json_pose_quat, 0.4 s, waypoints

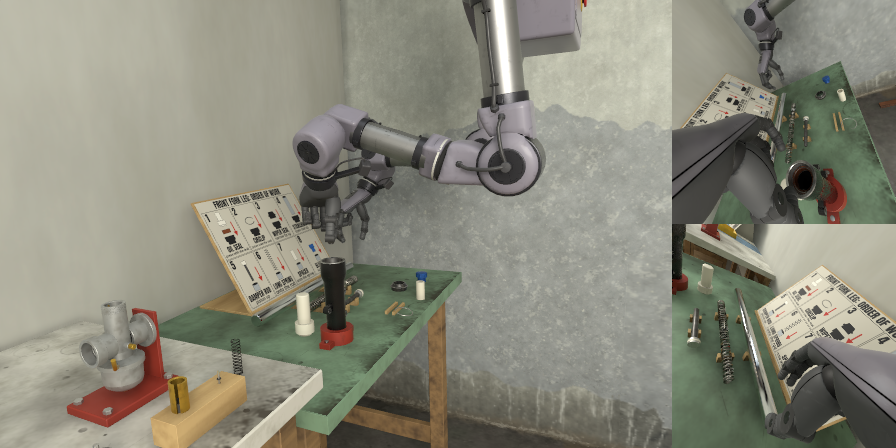R 497 -220 127, -2 3 -100, 70 71 1, 46, tips 15 16 124, 23 77 125, 5 77 125, -11 40 66, -27 38 60. L 342 179 206, -1 4 -100, -51 86 4, 30, tips 16 -15 109, 24 -78 110, 5 -43 74, -11 -40 66, -27 -37 59. Base. Camera -131 1010 415, 48 -86 -18, -88 -47 -6
{"right": {"position": [0.497, -0.220, 0.127], "rotation": [0.012, -0.377, -0.926, -0.010], "gripper": 0.046, "thumb": [0.015, 0.016, 0.124], "index": [0.023, 0.077, 0.125], "middle": [0.005, 0.077, 0.125], "ring": [-0.011, 0.040, 0.066], "little": [-0.027, 0.038, 0.060]}, "left": {"position": [0.342, 0.179, 0.206], "rotation": [0.002, -0.264, 0.964, 0.022], "gripper": 0.030, "thumb": [0.016, -0.015, 0.109], "index": [0.024, -0.078, 0.110], "middle": [0.005, -0.043, 0.074], "ring": [-0.011, -0.040, 0.066], "little": [-0.027, -0.037, 0.059]}, "base": [0.000, 0.000, 0.000]}

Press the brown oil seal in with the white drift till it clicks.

{"right": {"position": [0.497, -0.221, 0.127], "rotation": [0.012, -0.379, -0.925, -0.011], "index": [0.023, 0.078, 0.125]}, "left": {"thumb": [0.016, -0.016, 0.109], "middle": [0.005, -0.044, 0.074], "ring": [-0.012, -0.040, 0.065]}, "base": [-0.004, 0.007, 0.026]}
